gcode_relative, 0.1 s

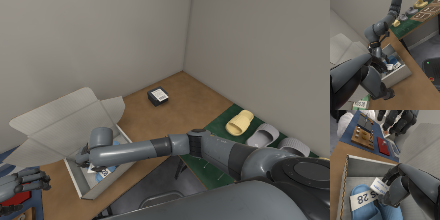R 350 272 905, 1 2 -100, 12 99 2, 37, tips 16 21 123, 26 74 124, 6 74 124, -15 68 121. L 241 387 1021, 4 -6 -100, -59 81 -7, 60, tips 17 -9 123, 27 -85 125, 6 -85 124, -16 -85 121. Base. Head -12 50. Camera 125 -15 1477, 63 -13 -77, -21 -98 0

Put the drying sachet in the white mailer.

T1 G91 G1 X0.0 Y-0.3 Z-10.7 A0.0 B0.0 C0.0 S21.9
T1 M100 (thumb) 1.0 -0.5 0.8
T2 G91 G1 X0.0 Y0.0 Z0.0 A0.0 B0.0 C0.0 S60.4
